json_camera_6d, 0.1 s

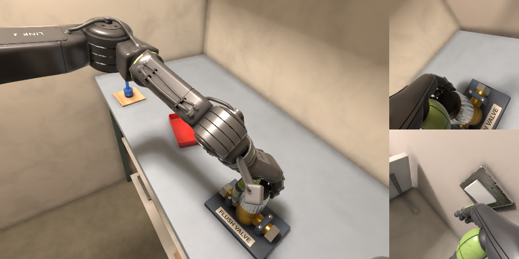R 275 51 186, 60 -46 65, 79 24 -56, 96, tips 15 -12 123, 21 106 124, 4 106 125, -13 107 122, -28 104 102. L 131 145 493, -6 74 67, -97 12 -23, 68, tips 15 -5 124, 21 -88 125, 4 -88 125, -12 -88 122, -27 -88 109. Camera 1359, 6 -74 -67
{"right": {"position": [0.275, 0.051, 0.186], "rotation": [-0.098, -0.857, -0.506, 0.791, 0.241, -0.562], "gripper": 0.096, "thumb": [0.015, -0.012, 0.123], "index": [0.021, 0.106, 0.124], "middle": [0.004, 0.106, 0.125], "ring": [-0.013, 0.107, 0.122], "little": [-0.028, 0.104, 0.102]}, "left": {"position": [0.131, 0.145, 0.493], "rotation": [0.247, 0.663, -0.706, -0.967, 0.120, -0.226], "gripper": 0.068, "thumb": [0.015, -0.005, 0.124], "index": [0.021, -0.088, 0.125], "middle": [0.004, -0.088, 0.125], "ring": [-0.012, -0.088, 0.122], "little": [-0.027, -0.088, 0.109]}}

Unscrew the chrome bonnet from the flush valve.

{"right": {"position": [0.275, 0.050, 0.186], "rotation": [-0.100, -0.857, -0.506, 0.791, 0.240, -0.563], "gripper": 0.096, "thumb": [0.015, -0.012, 0.123], "index": [0.021, 0.106, 0.124], "middle": [0.004, 0.106, 0.125], "ring": [-0.013, 0.107, 0.122], "little": [-0.028, 0.104, 0.102]}, "left": {"position": [0.132, 0.144, 0.493], "rotation": [-0.121, 0.659, -0.742, -0.991, -0.124, 0.051], "gripper": 0.068, "thumb": [0.015, -0.006, 0.124], "index": [0.021, -0.088, 0.125], "middle": [0.004, -0.088, 0.125], "ring": [-0.012, -0.087, 0.122], "little": [-0.027, -0.089, 0.109]}}
